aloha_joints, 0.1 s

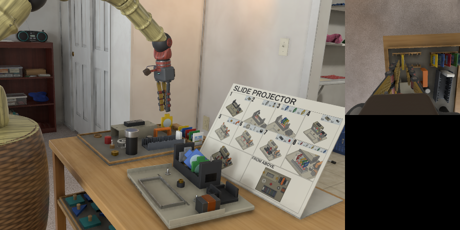R joints -12 45 20 58 -3 50 22, 799 158 110, 12 -1 -99, -13 -99 0, 17. Torso joints 273. Base. Camera -126 -936 435, 64 73 -24, 76 -65 5
[-0.216, 0.777, 0.356, 1.013, -0.050, 0.878, 0.375, 0.13, 0.273, 0.000, 0.000, 0.000]

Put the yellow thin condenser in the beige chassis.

[-0.214, 0.786, 0.355, 1.006, -0.045, 0.878, 0.370, 0.13, 0.273, 0.000, 0.000, 0.000]
